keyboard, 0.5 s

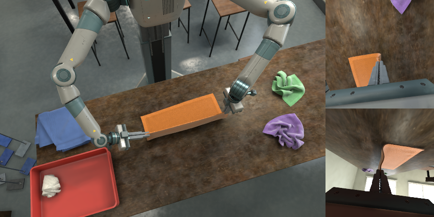R -129 1112 334, 85 47 23, -27 1 96, 3. L 316 1100 463, 0 100 0, 27 0 -96, 2. Base. Camera 1238, -4 91 40, 100 4 0

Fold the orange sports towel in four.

R> a4 f2 w13 k5 q2 l1 x3 L> a7 r2 w28 k3 q1 j1 x2
